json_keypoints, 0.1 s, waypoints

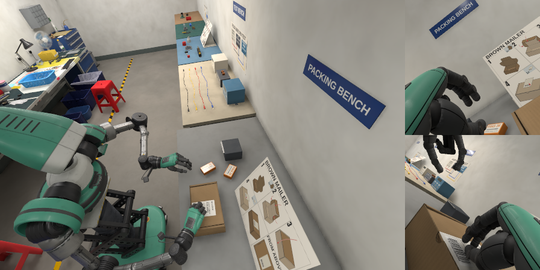R 567 -135 93, 35 61 -71, 34 62 71, 0, tips 13 42 123, 24 56 126, 6 56 125, -10 40 66, -22 39 59. L 535 41 184, 73 -11 -68, -67 8 -74, 28, tips 15 -25 124, 24 -68 125, 6 -68 125, -10 -40 66, -22 -39 59. Base. Camera 636 -536 961, 1 72 -69, 99 -12 -11
{"right": {"points": [524.6, -208.6, 178.1, 563.7, -141.3, 86.3, 570.5, -128.9, 100.5], "thumb": [13.2, 41.6, 122.8], "index": [24.1, 55.6, 125.7], "middle": [6.0, 55.8, 125.1], "ring": [-9.8, 40.1, 66.0], "little": [-21.5, 38.9, 59.1]}, "left": {"points": [447.3, 53.7, 265.3, 518.7, 42.8, 166.4, 551.1, 39.2, 201.9], "thumb": [15.3, -25.2, 124.5], "index": [23.8, -68.5, 125.3], "middle": [6.3, -68.3, 125.1], "ring": [-9.8, -40.3, 66.3], "little": [-21.5, -39.0, 59.2]}, "base": [0.0, 0.0, 0.000]}

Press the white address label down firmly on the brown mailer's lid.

{"right": {"points": [499.8, -219.4, 173.4, 536.9, -155.1, 77.9, 547.4, -135.8, 100.1], "thumb": [15.1, 29.1, 126.7], "index": [24.0, 55.4, 125.6], "middle": [6.0, 55.7, 125.0], "ring": [-9.8, 40.3, 65.6], "little": [-21.4, 39.0, 59.5]}, "left": {"points": [447.7, 53.3, 265.3, 518.9, 42.5, 166.4, 551.4, 38.9, 202.0], "thumb": [15.2, -24.8, 124.0], "index": [23.8, -68.3, 124.4], "middle": [6.3, -68.4, 125.0], "ring": [-9.9, -40.3, 66.3], "little": [-21.6, -39.0, 59.6]}, "base": [0.3, 0.4, 0.000]}
